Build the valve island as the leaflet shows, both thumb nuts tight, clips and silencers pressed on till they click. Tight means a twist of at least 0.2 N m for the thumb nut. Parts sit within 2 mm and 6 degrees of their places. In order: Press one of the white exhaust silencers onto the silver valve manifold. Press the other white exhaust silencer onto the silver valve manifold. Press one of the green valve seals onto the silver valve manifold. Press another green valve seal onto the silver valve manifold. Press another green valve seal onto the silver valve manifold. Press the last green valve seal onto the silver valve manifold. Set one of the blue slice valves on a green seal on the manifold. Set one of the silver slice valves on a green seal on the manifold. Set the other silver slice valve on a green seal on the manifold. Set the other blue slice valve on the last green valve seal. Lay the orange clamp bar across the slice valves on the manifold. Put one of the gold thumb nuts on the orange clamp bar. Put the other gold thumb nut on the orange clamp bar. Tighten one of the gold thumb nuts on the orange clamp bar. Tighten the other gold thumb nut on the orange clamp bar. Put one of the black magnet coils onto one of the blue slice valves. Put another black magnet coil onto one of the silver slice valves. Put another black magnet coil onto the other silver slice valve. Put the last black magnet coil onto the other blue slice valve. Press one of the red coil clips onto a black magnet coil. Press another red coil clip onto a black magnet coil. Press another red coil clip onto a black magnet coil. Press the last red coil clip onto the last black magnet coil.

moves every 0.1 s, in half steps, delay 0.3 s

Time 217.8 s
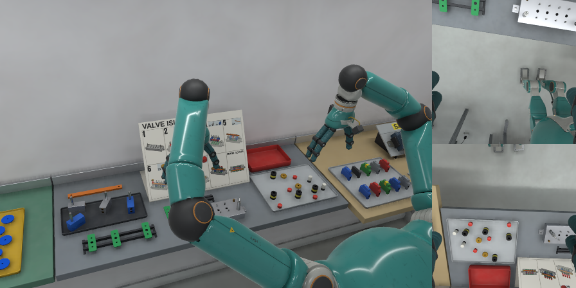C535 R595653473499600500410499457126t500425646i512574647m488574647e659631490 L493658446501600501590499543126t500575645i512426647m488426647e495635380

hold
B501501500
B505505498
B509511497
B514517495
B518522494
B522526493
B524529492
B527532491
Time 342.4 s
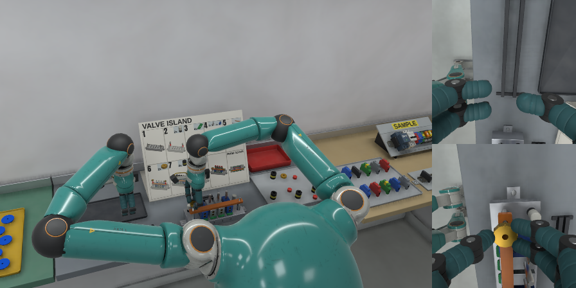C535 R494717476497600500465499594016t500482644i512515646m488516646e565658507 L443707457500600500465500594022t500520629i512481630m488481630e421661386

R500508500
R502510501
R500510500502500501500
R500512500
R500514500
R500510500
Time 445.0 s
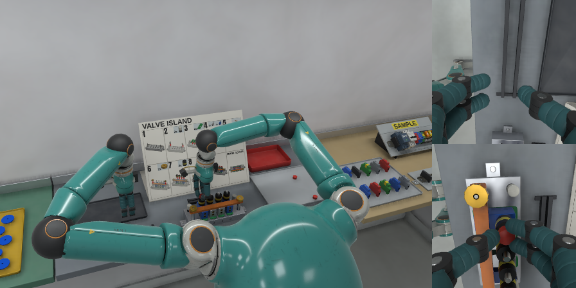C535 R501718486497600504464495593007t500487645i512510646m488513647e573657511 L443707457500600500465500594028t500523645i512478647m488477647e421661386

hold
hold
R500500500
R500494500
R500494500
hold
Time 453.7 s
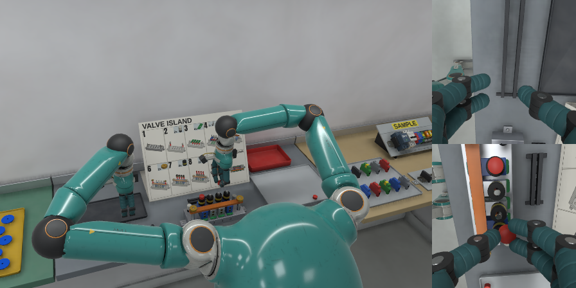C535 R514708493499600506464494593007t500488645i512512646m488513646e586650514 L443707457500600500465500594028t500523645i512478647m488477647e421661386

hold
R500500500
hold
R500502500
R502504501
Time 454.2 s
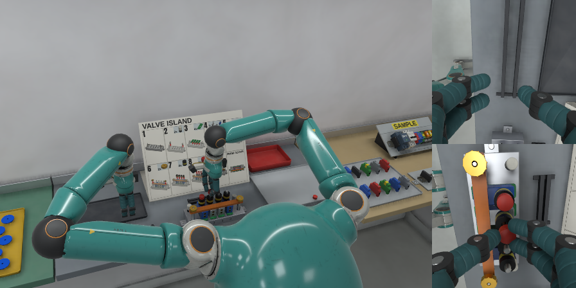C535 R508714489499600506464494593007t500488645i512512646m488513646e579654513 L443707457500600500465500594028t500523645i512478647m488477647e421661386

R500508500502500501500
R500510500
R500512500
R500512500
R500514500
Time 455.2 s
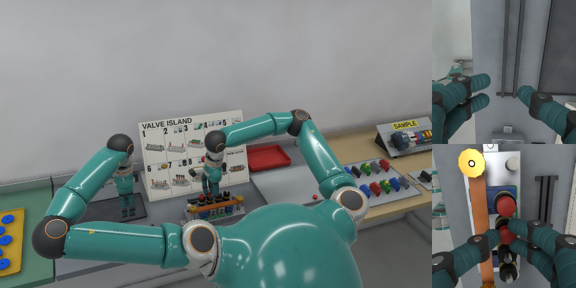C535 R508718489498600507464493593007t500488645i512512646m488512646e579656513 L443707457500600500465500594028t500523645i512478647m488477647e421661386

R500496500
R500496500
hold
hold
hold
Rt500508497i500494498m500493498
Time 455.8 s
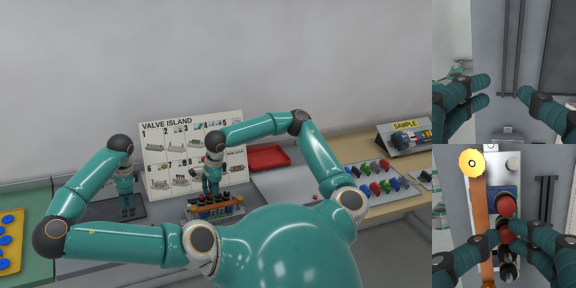C535 R508718489498600507464493593007t500488645i512512646m488512646e579656513 L443707457500600500465500594028t500523645i512478647m488477647e421661386

R500500500t500503499i500498499m500498499
Rt500499500i500501500m500501500
Rt500498500i500502500m500502500
Rt500497500i500503500m500503500
R500498500t500496500i500504500m500504500
R502480501t500494500i500507500m500506500
R507460504500498500500t500495500i500505500
R524458505500484500500i500502500m500502500
R539468508500466500500e543484508
R542486510498444499500
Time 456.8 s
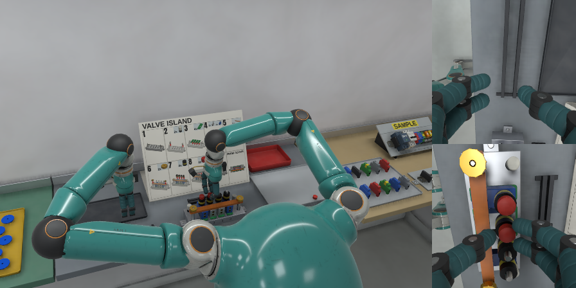C535 R508716489498600507464493593018t500482646i512518646m488518647e579655513 L443707457500600500465500594028t500523645i512478647m488477647e421661386

R539500511498428499500
R547512512498422499500
R556516514498420499500
R560520514499420497500
R562520515499418497500e563526513
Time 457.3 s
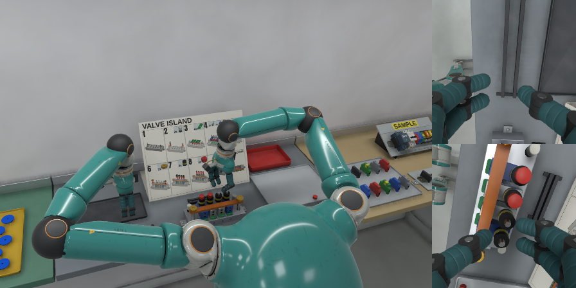C535 R517710491496600505432493573024t500479646i512520646m488520647e590654516 L443707457500600500465500594028t500523645i512478647m488477647e421661386

R560518514498420499500e564522510
R560518514498420499500
R560518514499418497500
R560520514499420497500
R559518516501420498500
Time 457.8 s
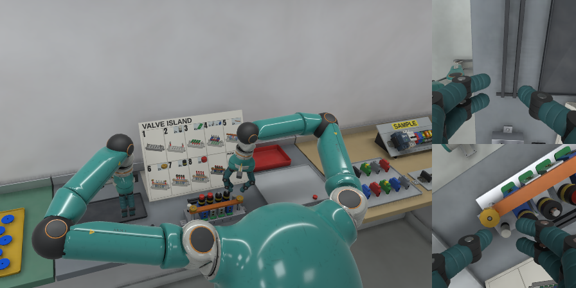C535 R533715495494600501400494506024t500479646i512520646m488520647e607662521 L443707457500600500465500594028t500523645i512478647m488477647e421661386

R559518516501418498500
R560518514501418498500e559514489
R558520513501420498500
R558518513499420497500
R560518514498418499500
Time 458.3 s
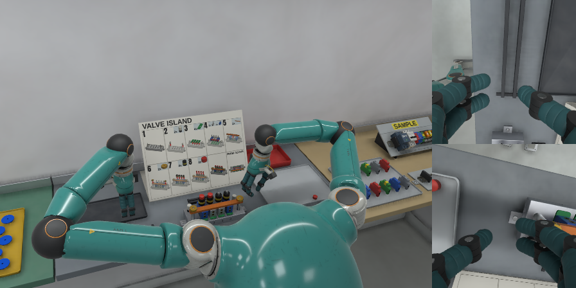C535 R549720499496600498423495436024t500479646i512520646m488520647e624670521 L443707457500600500465500594028t500523645i512478647m488477647e421661386

R560518514500418500500
R558518513502420501500
R550516511500424500500e548500475
R540514509500434500500
R529518505501458498500
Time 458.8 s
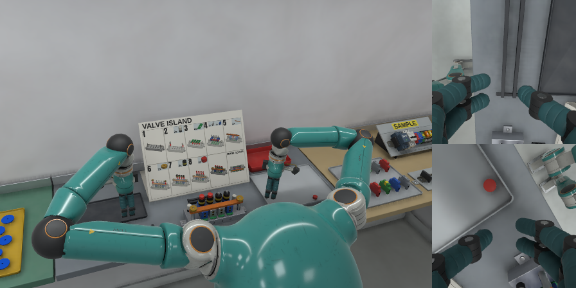C535 R566725503499600497488496401024t500479646i512520646m488520647e641674516 L443707457500600500465500594028t500523645i512478647m488477647e421661386

R518522504501482498500
R508516502
R502506501
hold
hold
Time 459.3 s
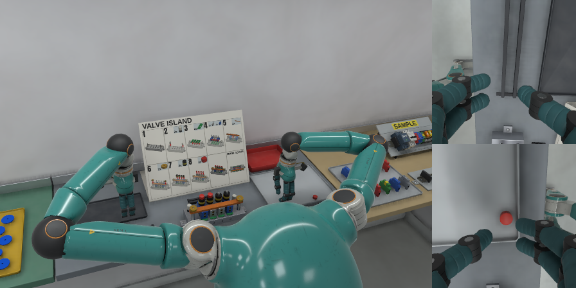C535 R576730505501600497535497406024t500479646i512520646m488520647e650675511 L443707457500600500465500594028t500523645i512478647m488477647e421661386

R498518499499500502500
R498536499
R499538502
R497526505
R496514513
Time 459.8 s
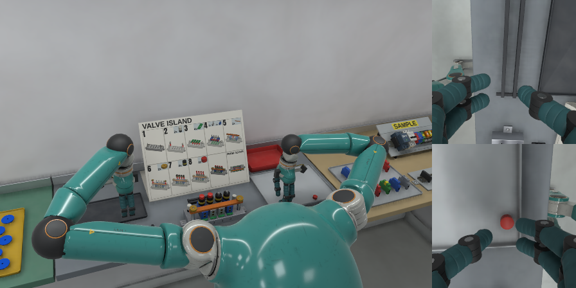C535 R576733506500600497536497407024t500479646i512520646m488520647e651676510 L443707457500600500465500594028t500523645i512478647m488477647e421661386

R493504519
R492500521
R494500517
R499500502
R505500489
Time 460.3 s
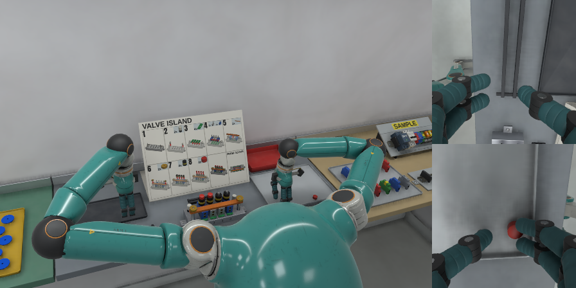C535 R574738509500600497536497407024t500479646i512520646m488520647e650679511 L443707457500600500465500594028t500523645i512478647m488477647e421661386

hold
R502500496
hold
hold
R500508496
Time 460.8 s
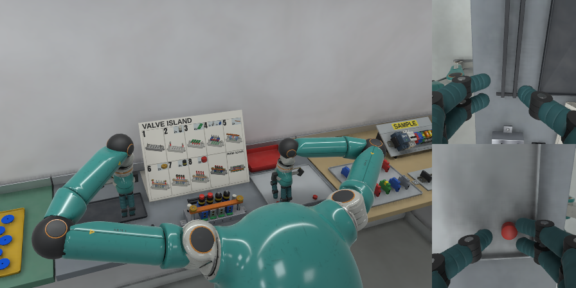C535 R575738509500600497536497407024t500479646i512520646m488520647e650680511 L443707457500600500465500594028t500523645i512478647m488477647e421661386

R501514494
R501510494
hold
hold
hold
R499502502t500505500i500496500m500495500
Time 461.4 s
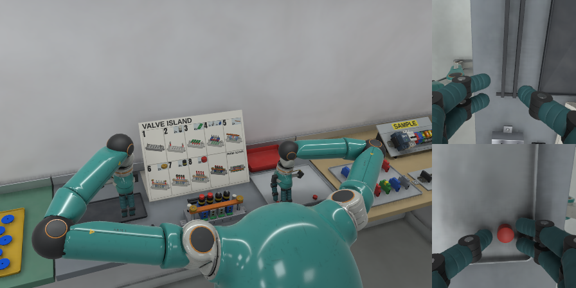C535 R575740507500600497536497407024t500479646i512520646m488520647e650680511 L443707457500600500465500594028t500523645i512478647m488477647e421661386

R499504502
R500504500t500505500i500496500m500495500
Rt500505500i500496500m500495500
Rt500505500i500496500m500495500
Rt500505500i500496500m500495500
Rt500501500i500499500m500499500
R501500498t500506497i500496498m500496498
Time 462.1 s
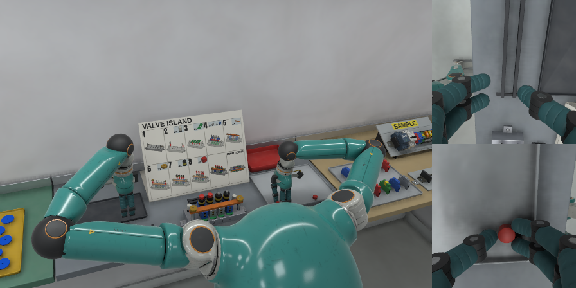C535 R574740508500600497536498407014t500484646i512516646m488515647e650681512 L443707457500600500465500594028t500523645i512478647m488477647e421661386

R501486498t500510495i500493497m500493496
R500470500t500512494i500491496m500491496
R499464502t500511495
R500470500i500491496
R500484500
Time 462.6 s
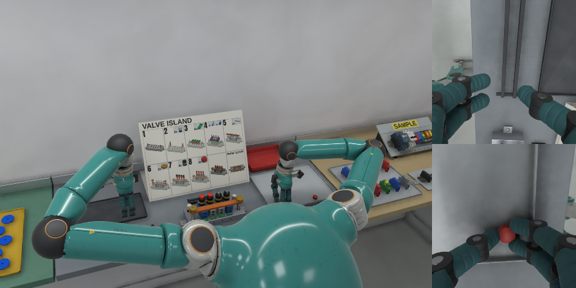C535 R575739507500600497536497407008t500488645i512514646m488512646e650680511 L443707457500600500465500594028t500523645i512478647m488477647e421661386

Ri500491497
R500500500
hold
R500496500
R499478502
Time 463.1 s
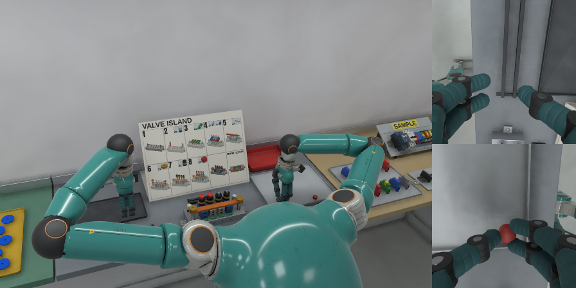C535 R575733507500600497536497407007t500488645i512514646m488511646e650678511 L443707457500600500465500594028t500523645i512478647m488477647e421661386

R494458504
R473440509e469474514
R447432512498500499500e439472528
R415448496499500497500
R390472475
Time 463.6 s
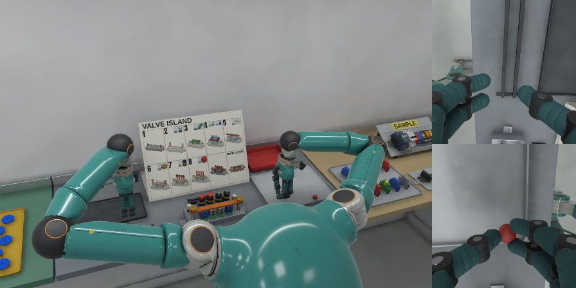C535 R574730508500600497536497407007t500488645i512514646m488511646e649676511 L443707457500600500465500594028t500523645i512478647m488477647e421661386

R378484467
R379486465498500499500
R379484465e364484509
R381484466501500498500e372482497
R389486467e384482487
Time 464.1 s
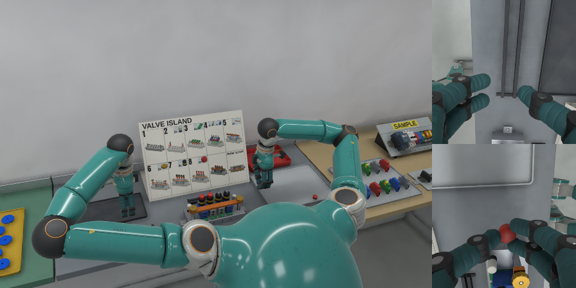C535 R551717505501600497536496407007t500488645i512514646m488511646e622672521 L443707457500600500465500594028t500523645i512478647m488477647e421661386

R402490472500500500500
R432498480t500510496i500490496
R462508490
R484508497
hold
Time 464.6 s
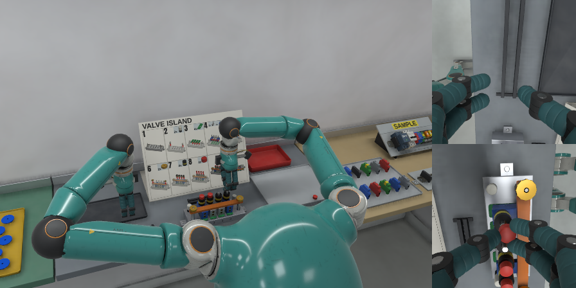C535 R522713496503600496535495407007t500488645i512514646m488511646e589668520 L443707457500600500465500594028t500523645i512478647m488477647e421661386

hold
hold
hold
R500504500
R500510500
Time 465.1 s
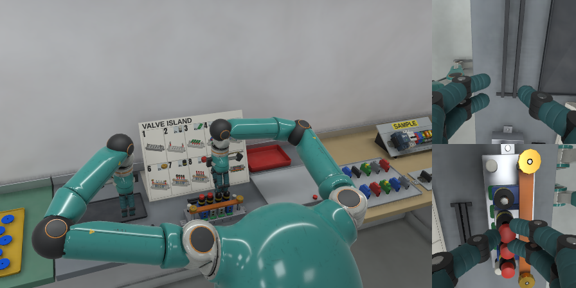C535 R515714494503600496536495407007t500488645i512514646m488511646e584669519 L443707457500600500465500594028t500523645i512478647m488477647e421661386

R500512500
R500510500498500499500
R500512500
R500514500
R500514500
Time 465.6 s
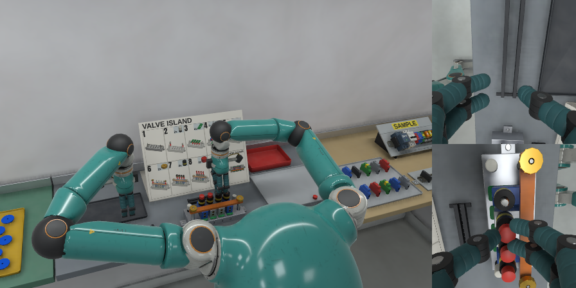C535 R515716494503600496536495407007t500488645i512514646m488511646e584670519 L443707457500600500465500594028t500523645i512478647m488477647e421661386

R500512500
R500510500
hold
Rm500494498
hold
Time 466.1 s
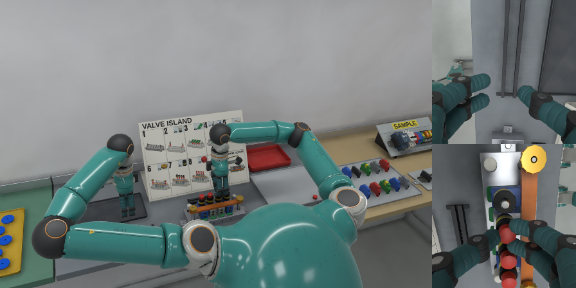C535 R515718494503600495536494407007t500488645i512513646m488510646e584672519 L443707457500600500465500594028t500523645i512478647m488477647e421661386

hold
R500500500
R500496500
R500496500
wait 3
Rt500508497i500492497m500495498
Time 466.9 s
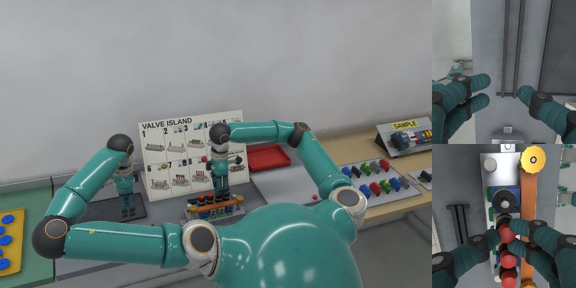C535 R515718494503600495536494407007t500488645i512513646m488511646e584672519 L443707457500600500465500594028t500523645i512478647m488477647e421661386

R500500500t500503499i500497499m500498499
Rt500499500i500501500m500501500
Rt500498500i500502500m500502500
Rt500497500i500503500m500503500
R500498500t500496500i500504500m500504500
R504482502t500494500i500507500m500508500
R513466504i500504500m500506500
R547472512i500501500
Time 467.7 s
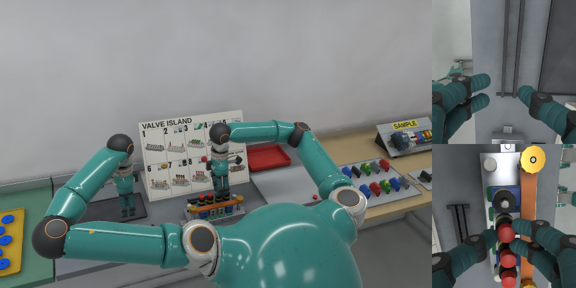C535 R515718494503600495536494407013t500485645i512516646m488513646e584671519 L443707457500600500465500594028t500523645i512478647m488477647e421661386

R581490520e583492517
R602506528
R613514529500500500500
R617520529500500500500
R616520531502500501500
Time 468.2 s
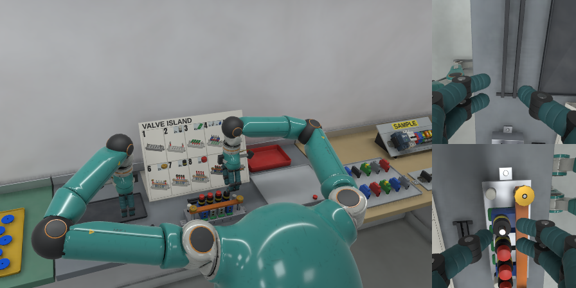C535 R527713497503600496535495407024t500479645i512520646m488520646e593669521 L443707457500600500465500594028t500523645i512478647m488477647e421661386

R616522531e631508478
R615520530e624502465
R615520530e626502453
R615520530500500500500e624496439
R616520528e617488426
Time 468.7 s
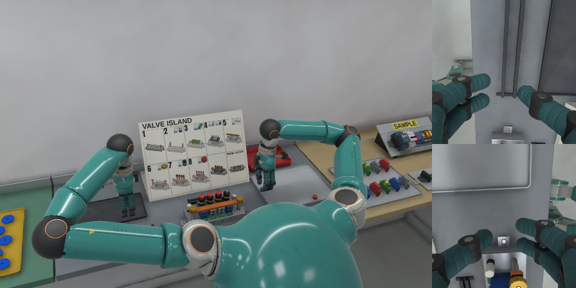C535 R559718506501600497536496407024t500479645i512520646m488520646e628672520 L443707457500600500465500594028t500523645i512478647m488477647e421661386

R616520528e607478414
R615520530
R613520529502500501500
R604516529
R590516525
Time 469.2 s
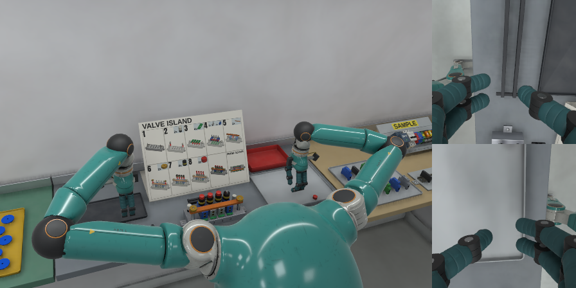C535 R590724514501600497536497407024t500479645i512520646m488520646e660670502 L443707457500600500465500594028t500523645i512478647m488477647e421661386

R561520517
R531522509
R512514504
hold
hold
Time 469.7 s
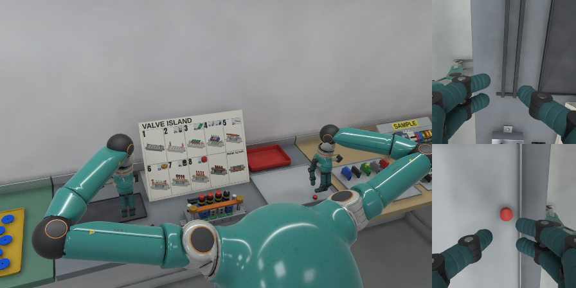C535 R613729520500600498536498407024t500479645i512520646m488520646e675662481 L443707457500600501465500594028t500523645i512478647m488477647e421661386

R499520497
R498538499499500502500
R499540502
R497528505
R497516510
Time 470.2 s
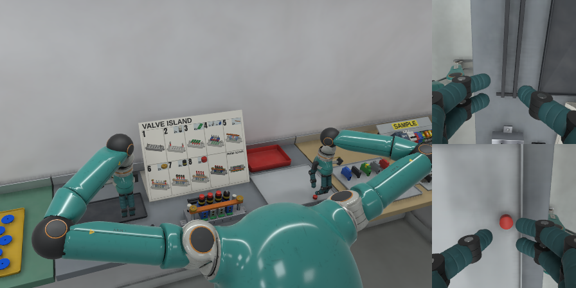C535 R614733520500600498536498407024t500479645i512520646m488520646e675662480 L443707457500600500465500594028t500523645i512478647m488477647e421661386

R494506517
R493500519
R494500517
R498500504
R503500490
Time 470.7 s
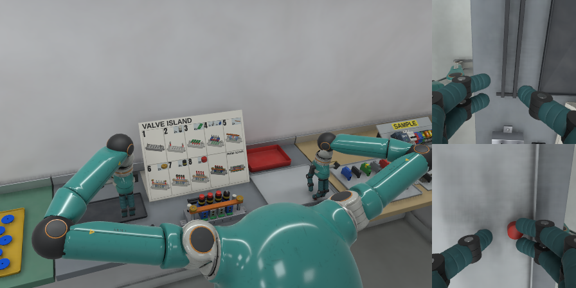C535 R613738523500600497536498407024t500479645i512520646m488520646e674665483 L443707457500600500465500594028t500523645i512478647m488477647e421661386

R504498488
hold
hold
hold
R502508496
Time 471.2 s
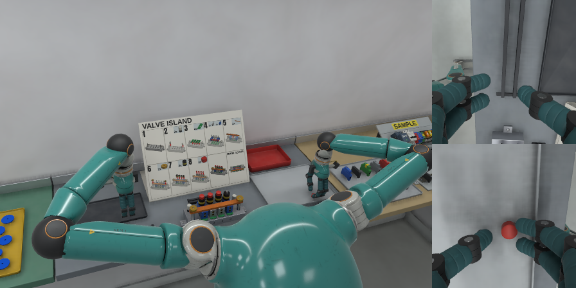C535 R613738523500600498536498407024t500479645i512520646m488520646e674665484 L443707457500600500465500594028t500523645i512478647m488477647e421661386

R504514493
R503512495
hold
hold
Rt500499500
Rt500504500i500497500m500497500
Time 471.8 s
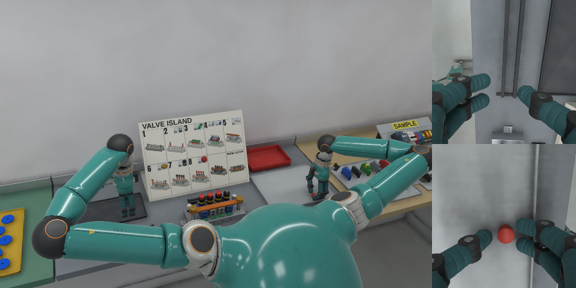C535 R613740522500600498536498407024t500479645i512520646m488520646e674665483 L443707457500600500465500594028t500523645i512478647m488477647e421661386

Rt500505500i500496500m500496500
R500502500
Rt500505500i500496500m500496500
Rt500505500i500496500m500496500
Ri500496500m500496500
Rt500499500i500499500m500496500
Rt500503498i500499499m500499499
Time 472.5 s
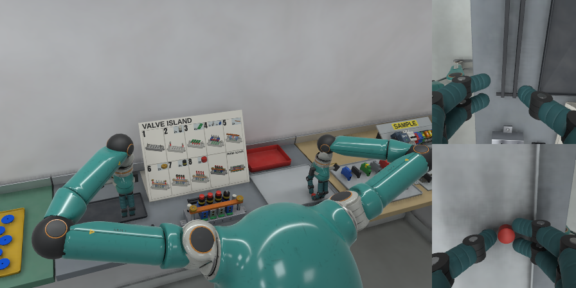C535 R613740522500600498536498407014t500485645i512516646m488516646e674665483 L443707457500600500465500594028t500523645i512478647m488477647e421661386

R500500500t500508497i500495498m500496498
R500486500t500512495i500492497m500493497
R500470500m500492497
R500464500i500492497
R500470500m500492497
